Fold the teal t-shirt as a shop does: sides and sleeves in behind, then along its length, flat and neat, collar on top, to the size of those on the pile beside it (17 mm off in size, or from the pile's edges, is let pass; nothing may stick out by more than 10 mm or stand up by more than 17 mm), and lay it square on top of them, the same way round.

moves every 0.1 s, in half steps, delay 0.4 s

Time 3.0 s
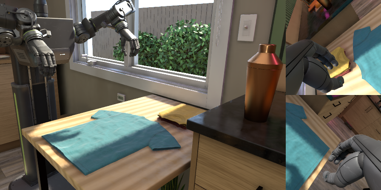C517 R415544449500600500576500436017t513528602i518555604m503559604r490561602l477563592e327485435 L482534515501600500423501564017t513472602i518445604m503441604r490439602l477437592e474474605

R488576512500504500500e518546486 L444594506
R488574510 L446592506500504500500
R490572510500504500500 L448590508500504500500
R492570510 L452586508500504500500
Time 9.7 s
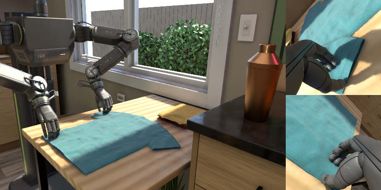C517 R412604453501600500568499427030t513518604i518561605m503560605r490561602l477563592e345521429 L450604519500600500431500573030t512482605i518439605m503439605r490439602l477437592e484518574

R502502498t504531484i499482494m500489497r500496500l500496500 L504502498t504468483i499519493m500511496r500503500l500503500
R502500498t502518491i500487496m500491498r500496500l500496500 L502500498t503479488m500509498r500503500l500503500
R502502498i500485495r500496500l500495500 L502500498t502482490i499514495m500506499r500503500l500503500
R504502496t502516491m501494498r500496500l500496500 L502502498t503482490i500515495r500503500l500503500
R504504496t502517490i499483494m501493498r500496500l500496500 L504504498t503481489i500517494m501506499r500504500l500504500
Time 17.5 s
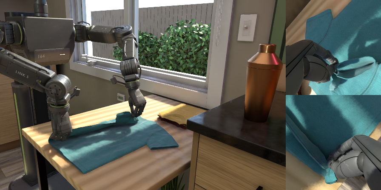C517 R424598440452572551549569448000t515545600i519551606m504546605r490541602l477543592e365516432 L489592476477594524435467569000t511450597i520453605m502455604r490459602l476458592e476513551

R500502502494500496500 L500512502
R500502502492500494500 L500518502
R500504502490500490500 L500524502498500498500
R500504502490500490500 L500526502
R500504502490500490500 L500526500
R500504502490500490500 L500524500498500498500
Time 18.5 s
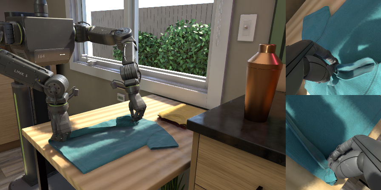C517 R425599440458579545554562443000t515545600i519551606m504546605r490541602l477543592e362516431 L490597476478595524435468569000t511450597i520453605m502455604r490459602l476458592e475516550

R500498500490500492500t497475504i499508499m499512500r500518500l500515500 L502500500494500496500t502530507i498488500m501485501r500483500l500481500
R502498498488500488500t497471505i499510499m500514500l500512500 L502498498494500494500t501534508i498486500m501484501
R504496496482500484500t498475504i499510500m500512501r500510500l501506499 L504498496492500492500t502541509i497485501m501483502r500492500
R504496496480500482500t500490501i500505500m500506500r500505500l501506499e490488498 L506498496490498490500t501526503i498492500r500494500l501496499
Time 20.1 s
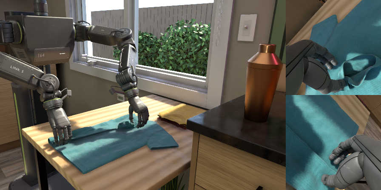C517 R428600436488599512568517428031t512518604i518561605m503560605r489561603l477563591e354515430 L493600472493599508432489572030t513482604i517439605m503439605r489439602l477437591e476517552

hold
hold
hold
R500496502 L502500500
R500492502 L504500498
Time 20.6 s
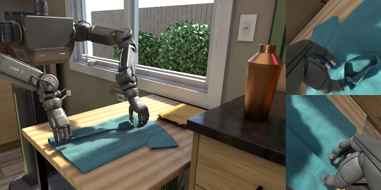C517 R428600436491599510568514428030t512518604i518561605m503560605r489561603l477563591e353516430 L493600472494600507432491573030t513482604i517439605m503439605r489439602l477437591e476517552

R502484500498500498500 L510500492
R502478498 L514500488498500498500
R504470494496500498500 L520500482
R506466492496500496500 L522500480496500496500e488530488
R510460490494500496500 L524498478
R512458488494500496500 L526496478496500496500
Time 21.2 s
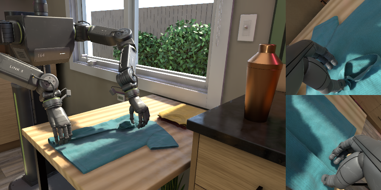C517 R429599436491599510568513428030t512518604i518561605m503560605r489561603l477563591e353515429 L494600471494600507432491573030t513482604i517439605m503439605r489439602l477437591e476517551

R516456486494500496500 L526494478496500496500
R518456482494500494500 L522492480494500496500
R520458480494500494500 L520488482
R520462478494500494500 L518484484496500496500
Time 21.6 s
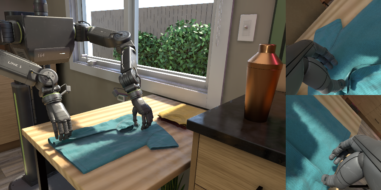C517 R430594434493599508568510428030t512518604i518561605m503560605r489561603l477563591e351513429 L498601467495600505432493573030t513482604i517439605m503439605r489439602l477437591e474521549

R522466478494500496500 L514482488496500496500
R522470478494500496500e516486502 L512482492496500496500
R520474482 L510480494
R516480486496500496500 L506482496496500498500
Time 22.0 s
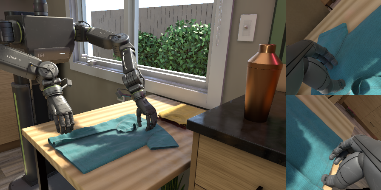C517 R433587431496600504569506427030t512518604i518561605m503560605r489561603l477563591e351510429 L503600463497600503432496573030t513482604i517439605m503439605r489439602l477437591e471523546

R512484490 L502484498
R508490492 L502488500498500498500
hold
hold
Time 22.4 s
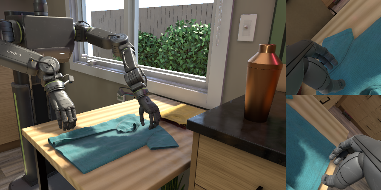C517 R437582426498600501569502427030t512518604i518561605m503560605r489561603l477563591e352508429 L505597461499600501432498573030t513482604i517439605m503439605r489439602l477437591e470523545

hold
hold
hold
hold
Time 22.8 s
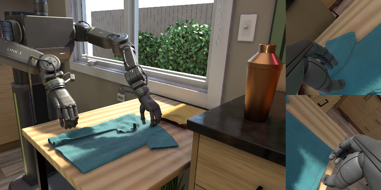C517 R439580424500600500569500427030t512518604i518561605m503560605r489561603l477563591e353507429 L506595460500600500432500573030t513482604i517439605m503439605r489439602l477437591e471522545

L496498504
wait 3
R496498506 L496494506
R492500510 L494488508
R484502516 L490480512
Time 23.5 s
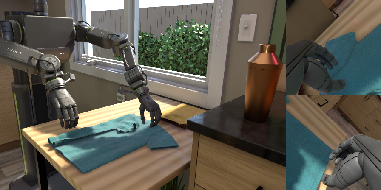C517 R439580424500600500569500427030t512518604i518561605m503560605r489561603l477563591e353507429 L506595460500600500432500573030t513482604i517439605m503439605r489439602l477437591e471522545

R478504522 L484474516
R470508528 L476470520
R466510532 L468466526
R462516536 L458464532e522456530
R462520536 L454464540e524458536
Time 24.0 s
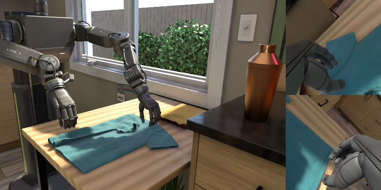C517 R437580426500600500569500427030t512518604i518561605m503560605r489561603l477563591e352508429 L505593461500600500432500573030t513482604i517439605m503439605r489439602l477437591e472521546

R462524536e484510500 L448468546e524460540
R462526534e488510500 L442474552e522470542
R466528530e490508500 L438478554e518470540
R470530528e492512500 L438486554
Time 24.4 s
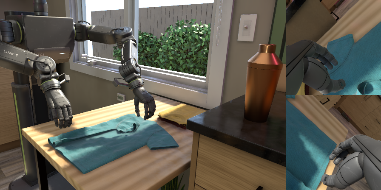C517 R431582431500600500569500427030t512518604i518561605m503560605r489561603l477563591e348509429 L499587465500600500432501573030t513482604i517439605m503439605r489439602l477437591e476515551

R476528522 L444490550
R480524518 L452494544
R486518512 L464496534
R490512508 L474498524
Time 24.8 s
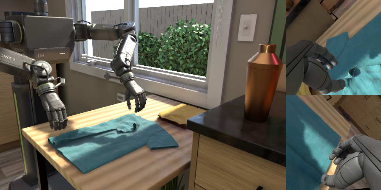C517 R425587436500600500569500427030t512518604i518561605m503560605r489561603l477563591e344511429 L489583473501600499432501573030t513482604i517439605m503439605r489439602l477437591e480508559

L484498514
hold
hold
hold
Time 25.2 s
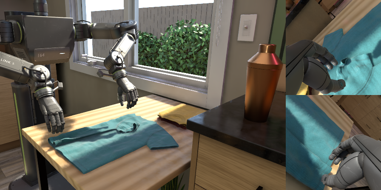C517 R422591439500600500569500427030t512518604i518561605m503560605r489561603l477563591e343513429 L481582480500600499432501573030t513482604i517439605m503439605r489439602l477437591e482506564

L500500502
hold
R498500504 L500504502
R496500506502500502500 L500510502502500502500
R494504508506500506500 L502524502504500504500
R492508510510500510500 L504538502508498508500
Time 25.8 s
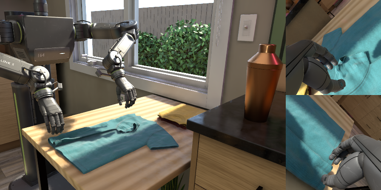C517 R422592439500600500569500427030t512518604i518561605m503560605r489561603l477563591e343514429 L480582481500600500432500573030t513482604i517439605m503439605r489439602l477437591e482506565

R492512512514500512500 L508550500510498510500
R490516512518502516500 L510558498514500512500
R490520510520500518500 L512558496514500514500e486526466
R492522510520500520500 L514554494516500514500e484526464
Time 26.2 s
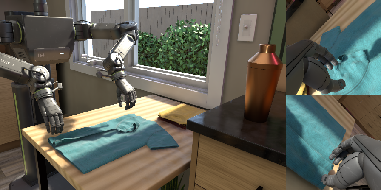C517 R421593440498600502569503427030t512518604i518561605m503560605r489561603l477563591e343514429 L480585481498600501432498573030t513482604i517439605m503439605r489439602l477437591e482507564

R494524508520500518500 L516544492514500512500
R496526504518500516500 L516536492512500512500
R498520502514500514500 L512524492510500510500
R500516502510500510500 L508516494508500508500
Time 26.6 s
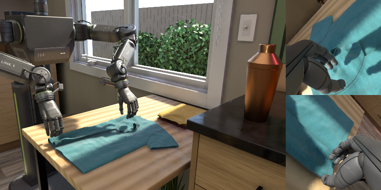C517 R419596442488598513567517428030t512518604i518561605m503560605r489561603l477563591e345513429 L482594480491599510432486572030t513482604i517439605m503439605r489439602l477437591e480512561

R500508502506500506500 L506508496
R502504500
R502500500 L504500498
R504498498 L506498496
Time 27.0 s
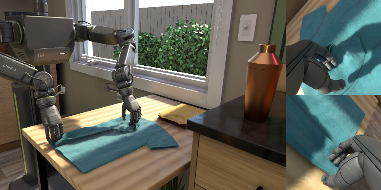C517 R418600442479595523565531431030t512518604i518561605m503560605r489561603l477563591e348514429 L484601479483597517433476570030t513482604i517439605m503439605r489439602l477437591e478516556

R508498494 L510498492498500498500
R510498490 L512498488
R512498486 L516498484496500498500
R514498486e518496502 L518498482496500496500
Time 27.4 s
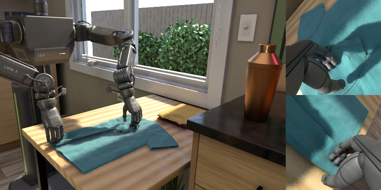C517 R419601442477594525564534431030t512518604i518561605m503560605r489561603l477563591e349514429 L485602478482597519434474570030t513482604i517439605m503439605r489439602l477437591e477518554

R514498484e520496502 L520498480
R516500484 L520500480496500496500
R516500482 L520500480
R516498482 L522498478496500496500
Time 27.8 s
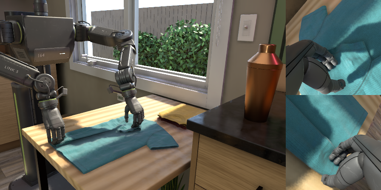C517 R420601440477594525564534431030t512518604i518561605m503560605r489561603l477563591e350514429 L488601475483597518433476570030t513482604i517439605m503439605r489439602l477437591e476519552

R516498482 L520498478496500496500
R516498482 L520498480496500496500
R514498484 L518500482
R514498486 L518500484496500498500
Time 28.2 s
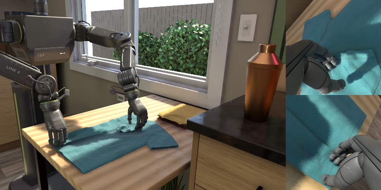C517 R423601437477594525564534431030t512518604i518561605m503560605r489561603l477563591e353514429 L492602471485598516433478571030t513482604i517439605m503439605r489439602l477437591e474520550

R512498488 L516498486496500498500
R510498490 L512498488
R506498494 L510498492498500498500
R504500498 L506498494
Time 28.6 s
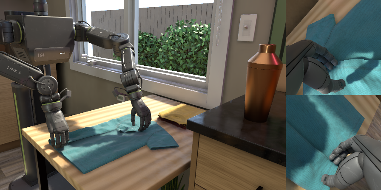C517 R426601433477594525564534431030t512518604i518561605m503560605r489561603l477563591e355514430 L496602467487598515433480571030t513482604i517439605m503439605r489439602l477437591e472523546

R502496500 L504496498498500498500
R502492500498500498500 L502490500498500498500
R504484500494500494500 L500482500496500496500
R506474500488500490500 L500470502494500494500
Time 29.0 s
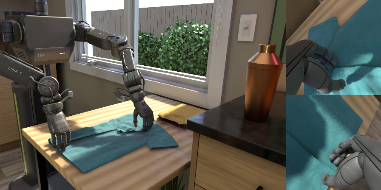C517 R428601431477594525564534431030t512518604i518561605m503560605r489561603l477563591e356514430 L498602465488598513433482572030t513482604i517439605m503439605r489439602l477437591e470525544

R506464500484500486500 L500460502492500492500e516464512
R508456500482500484500 L498452506490500492500
R510452500480500482500e482480496 L494444508490500490500
R510450498478500480500 L490442512490500490500
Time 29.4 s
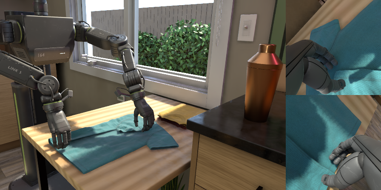C517 R429600431479595523565531431030t512518604i518561605m503560605r489561603l477563591e356514430 L498600464489599512432484572030t513482604i517439605m503439605r489439602l477437591e469524544

R510452498480500480500 L488444516490500492500
R508458500482500482500 L486450518490500492500
R506466500486500486500 L486458518492500494500
R504476500488500490500 L488470514
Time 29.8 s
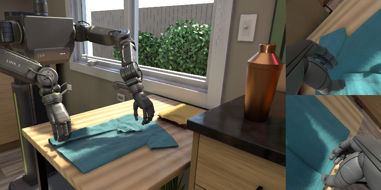C517 R431593430489599512567517428030t512518604i518561605m503560605r489561603l477563591e353512429 L498592464495600506432492573030t513482604i517439605m503439605r489439602l477437591e473517547

R504484500 L492482510498500498500
hold
L498496504
hold
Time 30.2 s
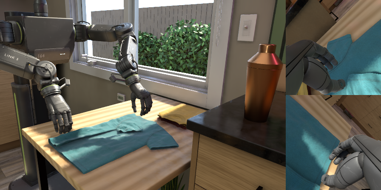C517 R432586429499600502568502427030t512518604i518561605m503560605r489561603l477563591e349510429 L496584467500600501431499573030t513482604i517439605m503439605r489439602l477437591e477510553

hold
B503501499
B512505495
B524511489
B535515484
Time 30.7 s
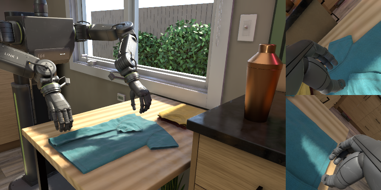C517 R433585429500600500568500427030t512518604i518561605m503560605r489561603l477563591e349510429 L496582467500600500431500573030t513482604i517439605m503439605r489439602l477437591e478508554

B542518482
B546520480
B546520480
B542518482
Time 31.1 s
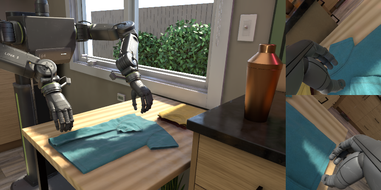C517 R435584427501600500567499426030t512518604i518561605m503560605r489561603l477563591e352510428 L498581464501600500433500574030t513482604i517439605m503439605r489439602l477437591e483509551

B533514485
B522510490
B510505495
hold
